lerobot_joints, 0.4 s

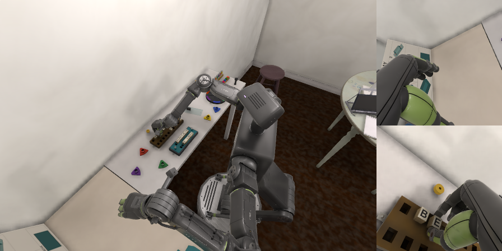R joints 100 13 -119 86 -120 66 -79, 584 -48 40, 3 0 -100, 96 -27 3, 7, tips 15 30 125, 16 61 126, 7 44 74, -10 40 66, -21 40 59. L joints 29 109 7 94 109 -87 6, 350 491 380, 0 0 -100, -100 0 0, 96, tips 15 12 123, 21 -106 124, 4 -106 125, -13 -107 122, -28 -104 102. Torso joints 345. Base. Camera 131 643 1087, 21 -60 -77, -94 -33 0
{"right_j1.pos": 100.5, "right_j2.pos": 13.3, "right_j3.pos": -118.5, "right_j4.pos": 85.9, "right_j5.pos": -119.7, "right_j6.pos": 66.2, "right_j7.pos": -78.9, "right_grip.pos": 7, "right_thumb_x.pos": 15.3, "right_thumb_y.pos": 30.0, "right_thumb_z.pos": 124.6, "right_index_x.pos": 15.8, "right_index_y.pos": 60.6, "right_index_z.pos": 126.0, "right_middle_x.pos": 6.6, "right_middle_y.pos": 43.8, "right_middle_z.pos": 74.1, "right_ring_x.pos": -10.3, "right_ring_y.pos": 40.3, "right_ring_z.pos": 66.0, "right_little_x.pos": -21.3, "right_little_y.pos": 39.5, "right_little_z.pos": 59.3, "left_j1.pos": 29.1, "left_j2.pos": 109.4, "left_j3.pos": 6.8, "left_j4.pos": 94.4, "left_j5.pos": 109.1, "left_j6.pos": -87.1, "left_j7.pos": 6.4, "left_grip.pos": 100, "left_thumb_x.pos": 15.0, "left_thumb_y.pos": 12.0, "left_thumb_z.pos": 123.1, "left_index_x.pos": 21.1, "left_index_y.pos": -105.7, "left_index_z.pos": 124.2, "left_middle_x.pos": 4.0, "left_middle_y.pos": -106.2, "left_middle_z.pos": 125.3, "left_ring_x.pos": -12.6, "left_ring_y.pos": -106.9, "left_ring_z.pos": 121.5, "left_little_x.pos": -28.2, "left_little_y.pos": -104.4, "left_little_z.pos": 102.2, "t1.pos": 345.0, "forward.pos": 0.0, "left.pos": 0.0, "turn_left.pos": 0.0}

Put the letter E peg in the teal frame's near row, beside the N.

{"right_j1.pos": 102.1, "right_j2.pos": 13.8, "right_j3.pos": -117.6, "right_j4.pos": 86.6, "right_j5.pos": -118.2, "right_j6.pos": 67.1, "right_j7.pos": -80.1, "right_grip.pos": 0, "right_thumb_x.pos": 17.2, "right_thumb_y.pos": 47.0, "right_thumb_z.pos": 119.2, "right_index_x.pos": 18.6, "right_index_y.pos": 43.0, "right_index_z.pos": 119.7, "right_middle_x.pos": 6.6, "right_middle_y.pos": 43.9, "right_middle_z.pos": 69.1, "right_ring_x.pos": -10.3, "right_ring_y.pos": 40.3, "right_ring_z.pos": 60.9, "right_little_x.pos": -20.3, "right_little_y.pos": 39.5, "right_little_z.pos": 56.0, "left_j1.pos": 29.1, "left_j2.pos": 109.4, "left_j3.pos": 6.8, "left_j4.pos": 94.4, "left_j5.pos": 109.1, "left_j6.pos": -87.1, "left_j7.pos": 6.4, "left_grip.pos": 100, "left_thumb_x.pos": 15.0, "left_thumb_y.pos": 12.0, "left_thumb_z.pos": 123.1, "left_index_x.pos": 21.1, "left_index_y.pos": -105.7, "left_index_z.pos": 124.2, "left_middle_x.pos": 4.0, "left_middle_y.pos": -106.2, "left_middle_z.pos": 125.3, "left_ring_x.pos": -12.6, "left_ring_y.pos": -106.9, "left_ring_z.pos": 121.5, "left_little_x.pos": -28.2, "left_little_y.pos": -104.4, "left_little_z.pos": 102.2, "t1.pos": 345.0, "forward.pos": -0.1, "left.pos": 0.0, "turn_left.pos": 0.0}
